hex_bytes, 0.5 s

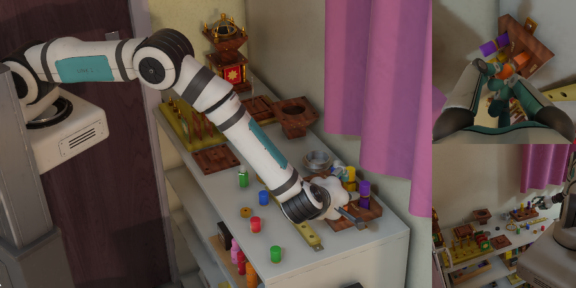R 217 1028 1290, 44 53 73, -90 26 36, 19, tips 0 -16 146, -22 7 87, -9 -14 111, -11 17 148, -39 -13 146. Base. Camera 1115, -4 55 83, 100 8 0

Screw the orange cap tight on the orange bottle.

7F083C80FC4895AAD0F7F800800800800800800800800800800800800800800800800800800
